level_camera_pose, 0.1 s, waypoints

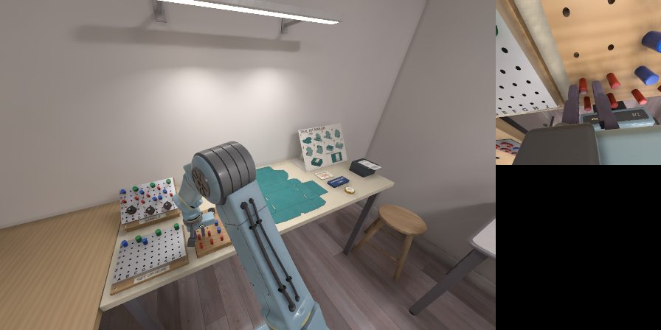R -207 583 438, 0 100 0, 91 0 42, 19. Camera 610, 0 50 87, 100 0 0
R448646359500600500591500542019

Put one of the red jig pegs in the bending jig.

R449648359500600500591500542000
